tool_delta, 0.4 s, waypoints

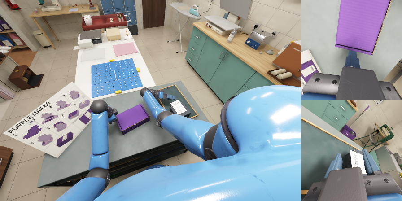R 170 705 554, 95 30 2, 26 -79 -55, 56. L -237 680 352, 8 98 21, 53 14 -84, 0. Base. Camera 817, 0 80 60, 100 0 0

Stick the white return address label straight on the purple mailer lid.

R475516514501499500500 L500500500 B500500500
